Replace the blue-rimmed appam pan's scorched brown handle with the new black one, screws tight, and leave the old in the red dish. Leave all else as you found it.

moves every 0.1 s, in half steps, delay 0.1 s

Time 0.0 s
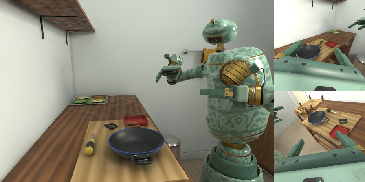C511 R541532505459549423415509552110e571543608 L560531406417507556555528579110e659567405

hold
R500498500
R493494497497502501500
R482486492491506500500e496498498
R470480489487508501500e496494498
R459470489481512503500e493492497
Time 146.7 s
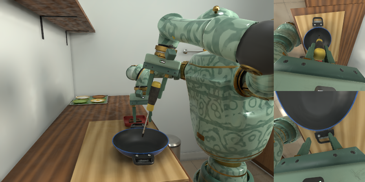C511 R505571446501599489400500494063e497522521 L514531395475597502405475519029e557494330

R489488519436502496500 L498496514
R488486523430500496500 L497496527499498497500
R488484523430500496500 L495496552500496491500
R489486521434502497500 L492494575500496489500
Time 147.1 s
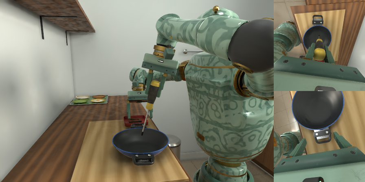C511 R503568450503583445400500494092e509536548 L513531399476597501405476518029e555494332

R489496515446502498500 L488492588501494487500
R492508508461502499500 L486492597500494485500
R496514498479502498500 L487492599500494485500
R500514496492500499500 L487492599501492487500
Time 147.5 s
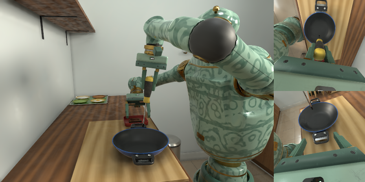C511 R501568453503559420400499495092e525543564 L510530419487599500402488514029e541490349

R502508496 L487494595501492487500
L487496590501494487500
R502500501 L490500574502496490500
L494504554503496493500
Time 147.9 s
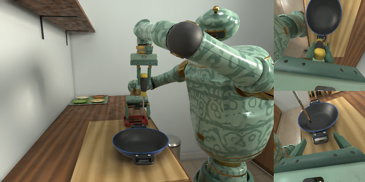C511 R501570452504558418400500495092e526545564 L507529439497600499400497509029e532487371

L497508532
L499508513
L499504502500500500500
hold
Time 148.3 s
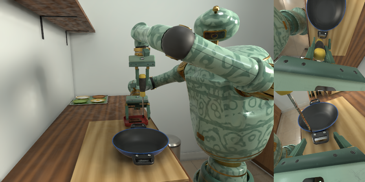C511 R501570452504558418400500495092e527545564 L506531445500600500400500507029e530489378

hold
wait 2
R501504494498500499496 L503500499
R501508487 L501504498
R503514477 L499508497
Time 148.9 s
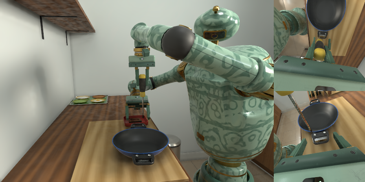C511 R501570452504557418400500495088e526545564 L506531445500600500400500507029e530489378

R501520472 L498512495
R502522470 L498514495
R502518475 L498512495
R503512482 L500508496
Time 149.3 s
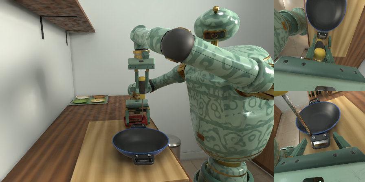C511 R501575446504557418400500495088e524549559 L505533444500600500400500507029e530490377

R503506488 L502504496
L501502498
R500500500
hold
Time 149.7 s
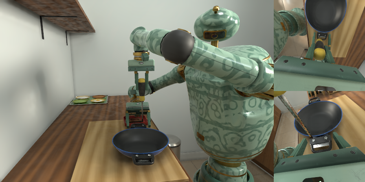C511 R501577443504557418400500495088e523551557 L505535444500600500400500507029e529491376

L502498501
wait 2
R501498498500500500460
R501498498500500500460
R502500501500500500460
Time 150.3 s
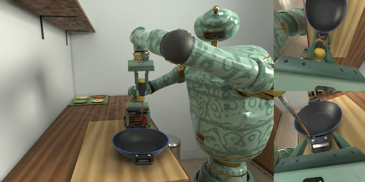C511 R501577443504557418400500495080e523551557 L505535444500600500400500507029e529491376

R502500501500500500490
R502500501500500500490
R500500500500500500490
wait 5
Re500500500 Le511474500
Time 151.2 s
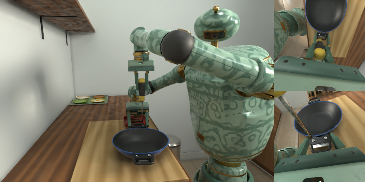C511 R501577444504557418400500495071e523551557 L505535444500600500400500507029e529491376

Le518454503
L502498501e521450507
L501498503e522452510
Le517466505
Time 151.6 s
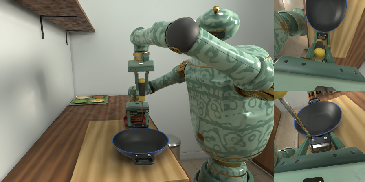C511 R501577444504557418400500495071e523551557 L505535444500600500400500507029e533484377

hold
hold
hold
L503506499500516500500
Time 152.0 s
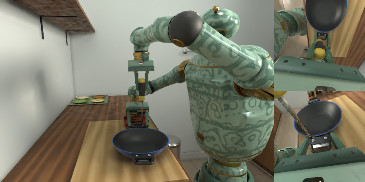C511 R501577444504557418400500495071e523551557 L505535444500600500400500507029e535480378

L503514499500530500500
L503516499500522500500
L502512501
L500506500
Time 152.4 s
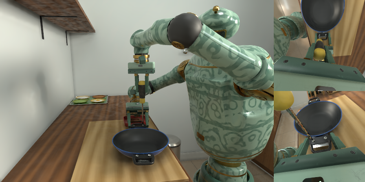C511 R501577444504557418400500495071e523551557 L505538444500600500402500522029e534481377

hold
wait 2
L502502501
L502504501
hold
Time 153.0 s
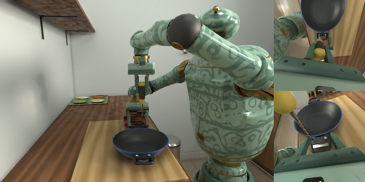C511 R501577444504557418400500495071e523551557 L505539444500600500402500522029e534481377

hold
hold
L500502500499548502500
L500502500501596503500
L500502500501612503500
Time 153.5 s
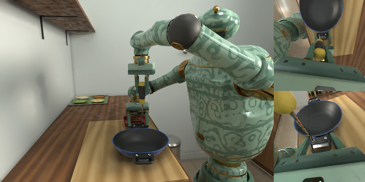C511 R501577444504557418400500495071e523551557 L505539444500600500407500536029e534481377

L500502500501614503500
L500502500501614503500
L500502500501614503500
L501502498501614503500
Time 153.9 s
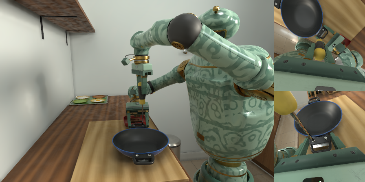C511 R501577444504557418400500495071e523551557 L505539444500600500466500594029e534481378

L503502499501614503500
L500502500501614503500
L500502500499614502500
L500502500501614503500
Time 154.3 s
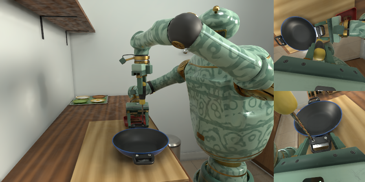C511 R501577444504557418400500495071e523551557 L505539444500600500550500587029e534481377

L501502498501614503500
L501502498501612503500
L500502500501612503500
L500502500501614503500
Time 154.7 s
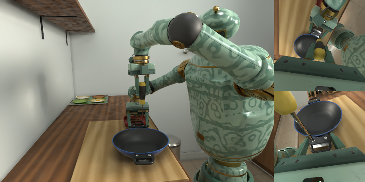C511 R501577444504557418400500495071e523551557 L505539444500600501598500518029e534481377

L500502500501616503500
L501502498501614503500
L501502498501614503500
L500502500501614503500
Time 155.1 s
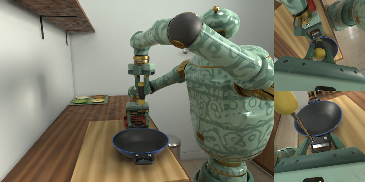C511 R501577444504557418400500495071e523551557 L505539444501600500578500437029e534480378

L500502500501612503500
L502502501501614503500
L500502500501606503500
L500502500501566503500
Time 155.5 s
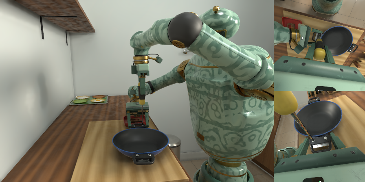C511 R501577444504557418400500495071e523551557 L505539444501600500502500400029e534480378

hold
L500500500499504502500
hold
L500502500
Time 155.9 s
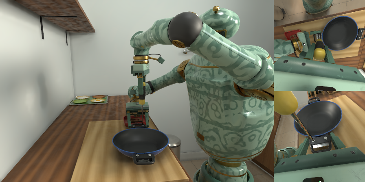C511 R501577443504557418400500495071e523551557 L505539444500600500473500404029e534480378

L500500500
L500492500
L500484500500492500500
L502486501500452500500
L502494501498410499500
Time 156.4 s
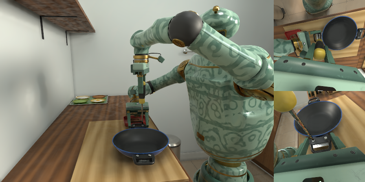C511 R501577444504557418400500495071e523551557 L505538444500600500475500403029e535479378

L501498498499392497500
L500498500499386497500
L502498501498386499500
L502500501498386499500
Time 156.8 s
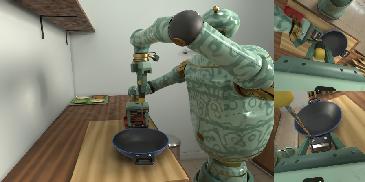C511 R501577444504557418400500495071e523551557 L505537444500600500549500413029e535479378

L500500500500388500500
L500500500501388498500
L503500499499388497500
L501500498498388499500
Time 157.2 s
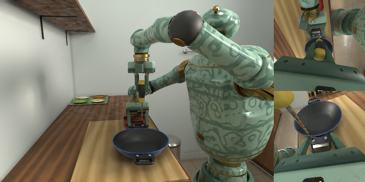C511 R501577444504557418400500495071e523551557 L505537444500600500598500482029e535479378

L500498500498386499500
L500498500499388497500
L502500501499388497500
L503500499498386499500
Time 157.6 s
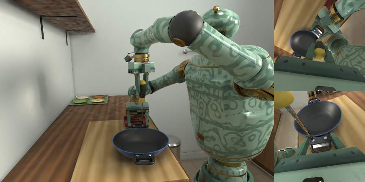C511 R501577444504557418400500495071e523551557 L505537444500600500578500562029e535479378

L503500499496386498500
L500500500499388497500
L500500500499388497500
L502500501498388499500
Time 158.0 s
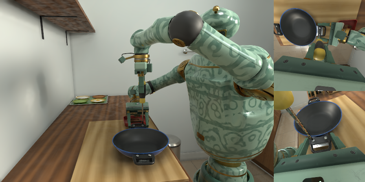C511 R501577444504557418400500495071e523551557 L505538444500600500503500600029e535480378

L502500501498386499500
L502498501499386497500
L501498498499388497500
L501500498499396497500
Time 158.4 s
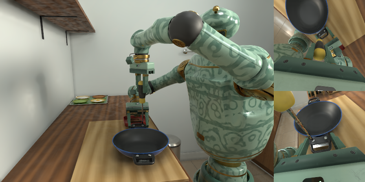C511 R501577444504557418400500495071e523551557 L505538444500600500426500567029e535480378

L502506501498436499500
L502510501498484499500
L502508501500544500500
L500502500502590501500
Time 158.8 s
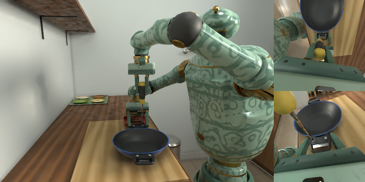C511 R501577444504557418400500495071e523551557 L505539444500600500403500524029e534480378

L501502498502610501500
L502502501502616501500
L502502501502616501500
L502502501502614501500
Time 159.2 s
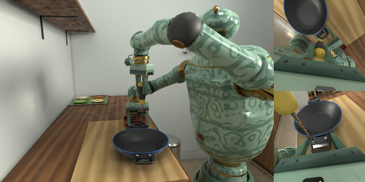C511 R501577444504557418400500495071e523551557 L505539444500600500447500585029e534480378

L501502498502614501500
L501502498501614503500
L503502499501614503500
L500502500501616503500
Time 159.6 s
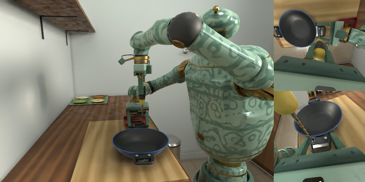C511 R501577444504557418400500495071e523551557 L505539444500600500529500596029e534480378

L500502500502616501500
L500502500501616503500
L501502498501614503500
L501502498501614503500
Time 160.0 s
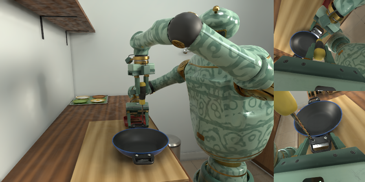C511 R501577444504557418400500495071e523551557 L505539444500600500592500539029e534480378

L500502500501614503500
L500502500501614503500
L500502500501616503500
L501502498501614503500
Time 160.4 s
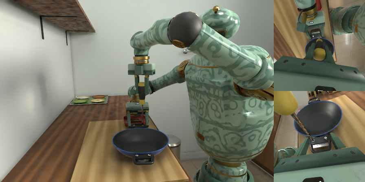C511 R501577444504557418400500495071e523551557 L505539444500600500589500455029e534480378

L501502498501614503500
L500502500501616503500
L500502500501616503500
L500502500501606503500
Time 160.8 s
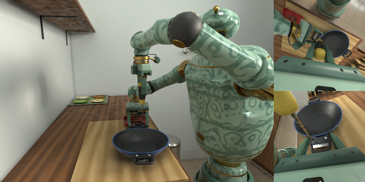C511 R501577444504557418400500495071e523551557 L505539444500600500523500403029e534480378

L500502500502566501500
hold
hold
hold
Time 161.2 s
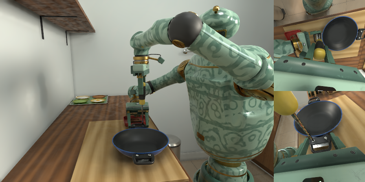C511 R501577444504557418400500495071e523551557 L505539444501600500473500404029e534480378

L500492500
L500482500500494500500
R502500501 L502484501500454500500
L502494501498408499500
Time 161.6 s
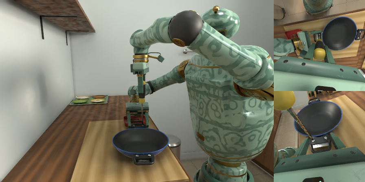C511 R501577444504557418400500495071e523551557 L505537444501600500480500402029e535479378

L500498500498390499500
L500500500498388499500
L503500499498388499500
L503500499499386497500
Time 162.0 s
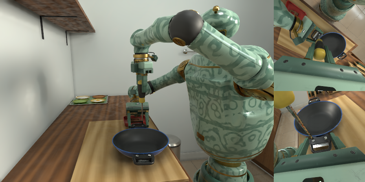C511 R501577444504557418400500495071e523551557 L505537444500600500558500419029e535479378

L500498500499386497500
L500498500498388499500
L500500500498388499500
L500500500498388499500
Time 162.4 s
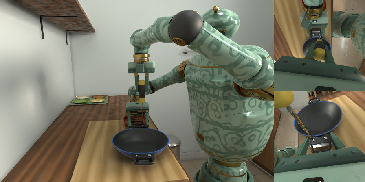C511 R501577444504557418400500495071e523551557 L505537444500600500600500492029e535479378

L502500501498386499500
L502500501498388499500
L501500498498386499500
L501500498499386497500
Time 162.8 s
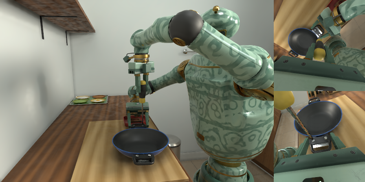C511 R501577444504557418400500495071e523551557 L505537444500600500571500570029e535479378

L502500501499388497500
L502500501498386499500
L502500501498386499500
L501498498498386499500
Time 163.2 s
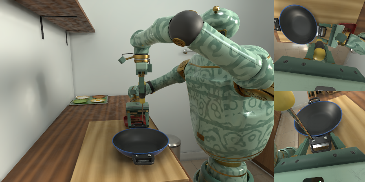C511 R501577444504557418400500495071e523551557 L505538444500600500492500600029e535479378

L501498498499386497500
L502500501499388497500
L502500501499388497500
L502500501498394499500
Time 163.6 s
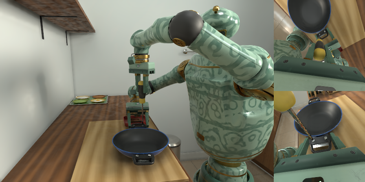C511 R501577444504557418400500495071e523551557 L505538444500600500419500559029e535479378

L502504501498436499500e500498504
L502510501498484499500
L500508500500544500500
L500502500502590501500
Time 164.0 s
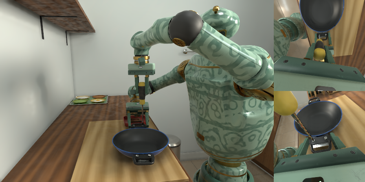C511 R501577444504557418400500495071e523551557 L505539444500600499404500529029e535479378

L501502498502610501500
L501502498502614501500
L502502501501614503500
L502502501501616503500
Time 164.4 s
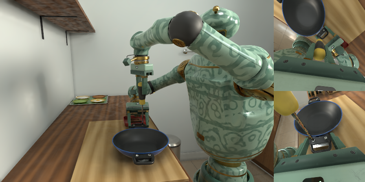C511 R501577444504557418400500495071e523551557 L505539444500600500455500589029e535480378

L500502500502618501500
L501502498502616501500
L503502499501614503500
L503502499501614503500
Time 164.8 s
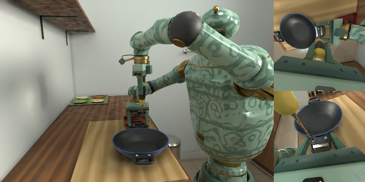C511 R501577444504557418400500495071e523551557 L505539444500600500540500592029e535480378

L500502500502614501500
L500502500502614501500
L500502500501616503500
L501502498501616503500
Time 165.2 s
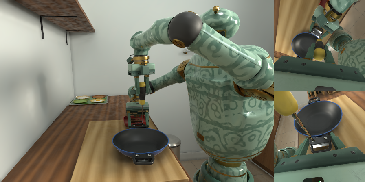C511 R501577444504557418400500495071e523551557 L505539444500600500596500529029e534480378

L501502498501614503500
L501502498501614503500
L500502500501616503500
L500502500501616503500
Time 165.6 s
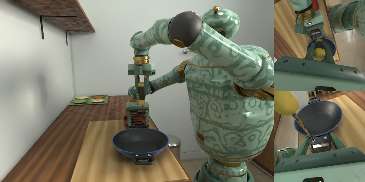C511 R501577444504557418400500495071e523551557 L505539444500600500584500446029e534480378

L500502500501614503500
L501502498501616503500
L501502498501614503500
L500502500501606503500
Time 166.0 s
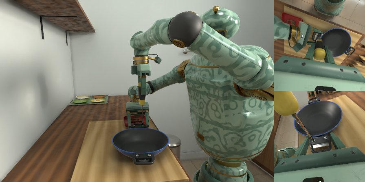C511 R501577444504557418400500495071e523551557 L505539444500600500513500401029e534480378

L500502500501568503500
hold
hold
L500502500500502500500
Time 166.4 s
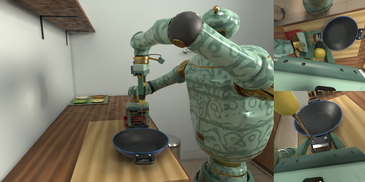C511 R501577444504557418400500495071e523551557 L505539444500600500473500404029e534480378

hold
hold
L500492500
L500482500500492500500
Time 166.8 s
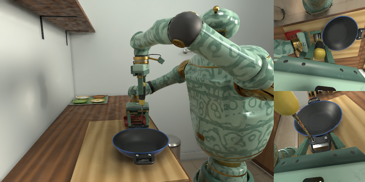C511 R501577444504557418400500495071e523551557 L505539444500600500473500404029e534480378

L502484501500452500500
L502494501498410499500
L500500500498392499500
L500500500498388499500
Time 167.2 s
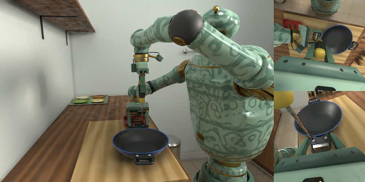C511 R501577444504557418400500495071e523551557 L505537444500600500519500402029e535479378

L501498498499386497500
L502498501499386497500
L502500501498386499500
L500500500498388499500
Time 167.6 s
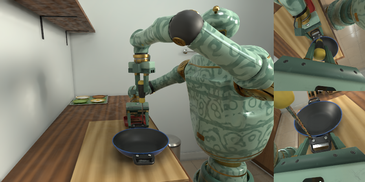C511 R501577444504557418400500495071e523551557 L505537444501600500587499451029e535479378

L500500500498388499500
L500500500498388499500
L500500500498386499500e503496499
L503500499498386499500
